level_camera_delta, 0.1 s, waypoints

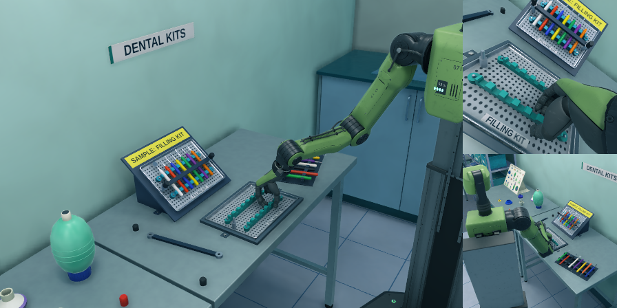R 102 895 1372, 14 98 -12, -81 18 56, 30, tips 15 24 124, 24 70 125, 6 69 125, -10 40 66. Base. Camera 917, -2 45 89, 100 4 0

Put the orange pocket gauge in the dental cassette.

R499494500501500500501t500500500i501502500m500500500r500500499 B500500500
